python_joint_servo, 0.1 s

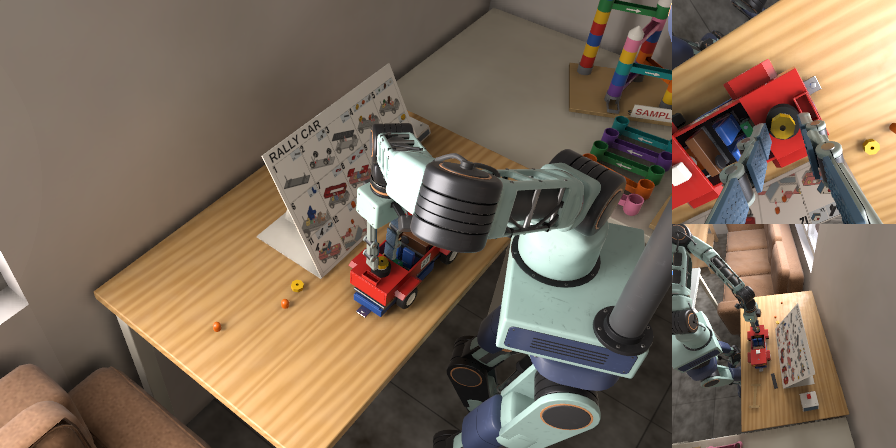R joints -63 60 -80 140 77 61 146, 335 -20 134, 0 0 -100, 61 79 0, 33. Torso joints 408. Base. Camera 192 845 1138, 18 -66 -73, -96 -28 1
arm.servo_j([-1.091, 1.051, -1.389, 2.450, 1.345, 1.064, 2.546])
arm.gripper.move(0.033)
torso.move(0.408)
base.move(0.000, 0.000, 0.000)

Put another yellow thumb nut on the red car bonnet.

arm.servo_j([-1.101, 1.022, -1.423, 2.413, 1.280, 1.076, 2.456])
